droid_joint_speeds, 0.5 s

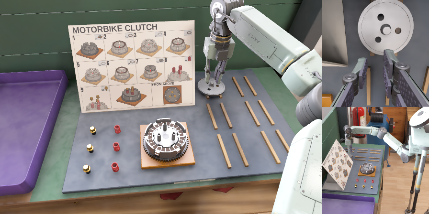R joints 42 111 -85 68 -73 103 28, 820 -67 110, -1 -1 -100, 1 -100 1, 24. Torso joints 579. Camera 225 178 590, 69 -7 -72, -9 -100 0

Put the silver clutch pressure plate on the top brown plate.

[-0.17, -0.08, -0.10, -0.37, -0.08, -0.03, -0.11, 0.80, 0.000]
